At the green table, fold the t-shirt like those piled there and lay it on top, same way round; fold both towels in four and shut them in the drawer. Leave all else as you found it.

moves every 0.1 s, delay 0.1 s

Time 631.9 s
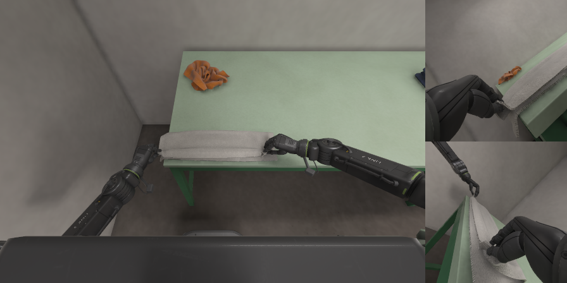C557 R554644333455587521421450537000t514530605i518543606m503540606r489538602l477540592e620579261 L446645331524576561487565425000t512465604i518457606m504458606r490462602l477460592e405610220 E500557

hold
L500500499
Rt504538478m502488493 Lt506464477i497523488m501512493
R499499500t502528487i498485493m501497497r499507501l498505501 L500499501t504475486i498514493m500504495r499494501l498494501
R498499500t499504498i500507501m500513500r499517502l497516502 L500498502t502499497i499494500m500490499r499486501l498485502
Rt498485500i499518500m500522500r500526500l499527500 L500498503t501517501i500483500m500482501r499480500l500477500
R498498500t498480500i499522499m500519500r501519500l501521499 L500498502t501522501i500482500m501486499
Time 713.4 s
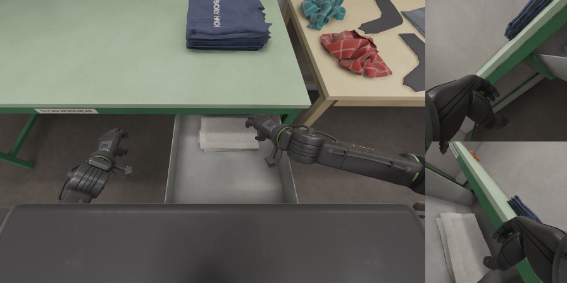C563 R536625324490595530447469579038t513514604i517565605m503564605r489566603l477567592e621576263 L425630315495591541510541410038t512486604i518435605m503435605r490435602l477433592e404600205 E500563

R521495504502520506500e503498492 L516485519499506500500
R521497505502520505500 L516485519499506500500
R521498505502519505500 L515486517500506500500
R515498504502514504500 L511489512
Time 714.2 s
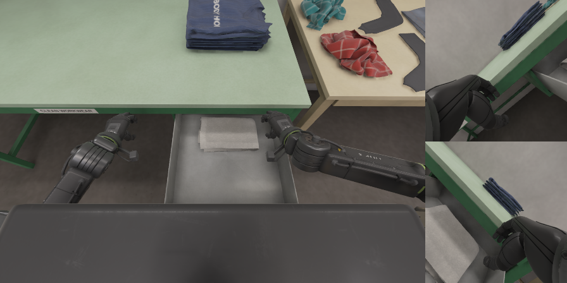C563 R546623327492593536480463591038t513514604i517565605m503564605r489566603l477567592e622575258 L432623325499591541501541409038t512486604i518435605m503435605r490435602l477433592e398602219 E500563

R500499499
hold
hold
R499499499
hold
hold
R499499499
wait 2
R500498499 L500498499
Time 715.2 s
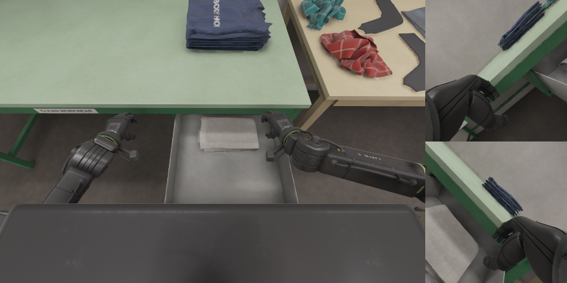C563 R546623326492593536481463591038t513514604i517565605m503564605r489566603l477567592e622576258 L433623325500591541501541409038t512486604i518435605m503435605r490435602l477433592e398602220 E500563

R500493499e500493500 L500494499e499493500
R500486499e500486500 L500487499e499485500
R500478499e500477500 L500478499e499477500
R500471499e501472500 L500471499e499472501
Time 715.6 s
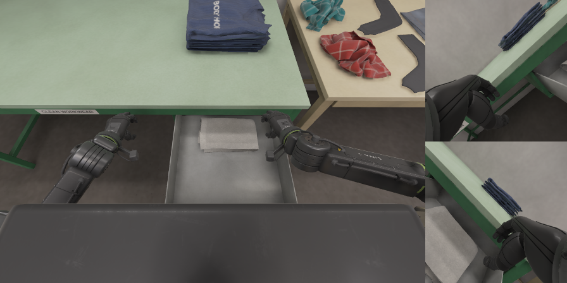C563 R546623326492593537481463591038t513514604i517565605m503564605r489566603l477567592e622576258 L433623325500591541501541409038t512486604i518435605m503435605r490435602l477433592e397602220 E500563

R500466499e501469500 L500465499e498470501
R500465499e501468500 L500465499e498469502
R500467499e501469500 L500467499e499470501
R500469499e500470500 L499469499e499471500
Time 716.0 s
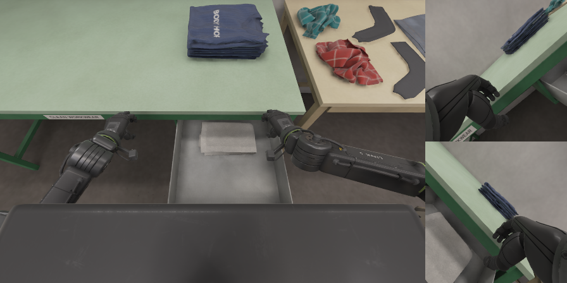C563 R546621326492593536481463591038t513514604i517565605m503564605r489566603l477567592e622576259 L433622325500591541501541409038t512486604i518435605m503435605r490435602l477433592e397602220 E500563

R500472499e500472500 L499471499e500472500
R500472499e500472500 L500472499e500472500
R500472499e500472500 L500472499e501472500
R500471499e500471500 L500471500e500471500
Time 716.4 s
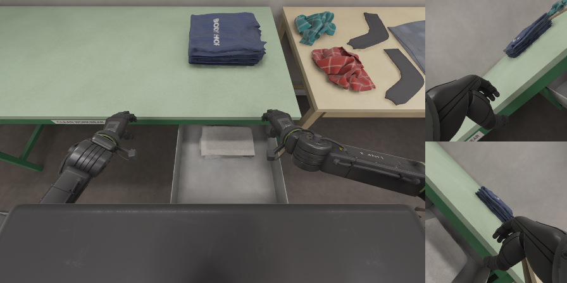C563 R546621326492593536481463591038t513514604i517565605m503564605r489566603l477567592e622576259 L433622325500591541501541409038t512486604i518435605m503435605r490435602l477433592e397602220 E500563

R500469499e500470500 L500470499e500471500
R500471499e500471500 L500471499e500471500
R500471499e500472500 L500472499e500472499
R500474499e500473499 L500474499e501472499
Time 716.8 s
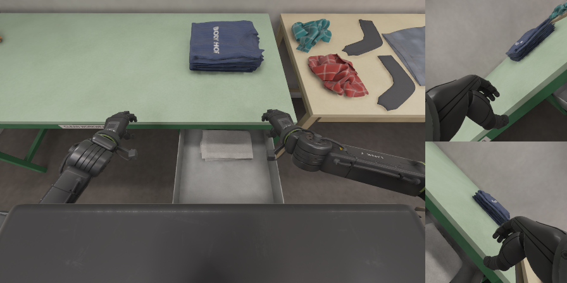C563 R546621326492593536481463591038t513514604i517565605m503564605r489566603l477567592e622576259 L433622325500591541501541409038t512486604i518435605m503435605r490435602l477433592e397602220 E500563

R500478499e499475499 L500478499e503474498
R500485499e499482499 L500485499e502481498
Le502489499
hold
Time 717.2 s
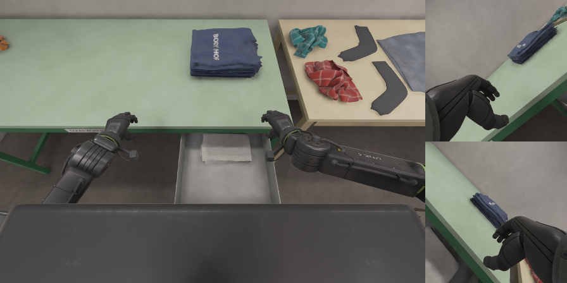C563 R546623326493593537481463591038t513514604i517565605m503564605r489566603l477567592e622576259 L433623325499591541500541409038t512486604i518435605m503435605r490435602l477433592e397602220 E500563

hold
hold
hold
B500502500
B500508500
